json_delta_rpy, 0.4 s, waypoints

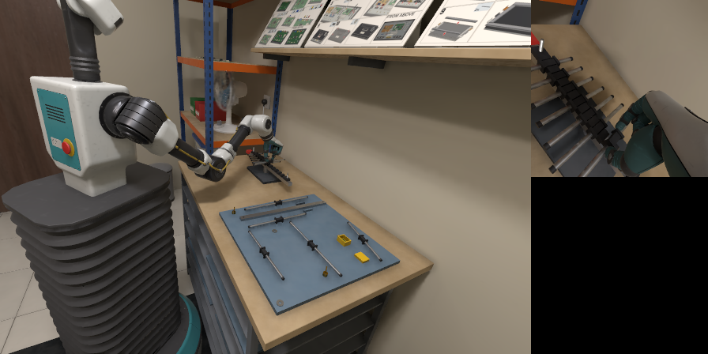R 653 -277 101, 0 0 -100, 97 -23 0, 16, tips 15 25 124, 15 67 125, 6 45 62, -10 43 56, -22 41 51. Base. Camera -410 -762 542, 82 39 -42, 46 -88 9

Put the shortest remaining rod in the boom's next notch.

{"arm": {"position": {"x": 0.0, "y": 0.0, "z": -10.0}, "rotation": {"roll": -0.4, "pitch": -0.1, "yaw": -0.6}, "grip": 0.01, "thumb": {"thumb_x": 0.5, "thumb_y": 10.6, "thumb_z": -2.6}, "index": {"index_x": 1.4, "index_y": -10.2, "index_z": -2.5}, "middle": {"middle_x": 0.0, "middle_y": 0.0, "middle_z": -0.1}, "ring": {"ring_x": -0.2, "ring_y": -0.6, "ring_z": 0.3}, "little": {"little_x": 0.7, "little_y": -0.9, "little_z": 0.7}}, "base": {"forward": 0.0, "left": -0.3, "turn_left": 0.1}}
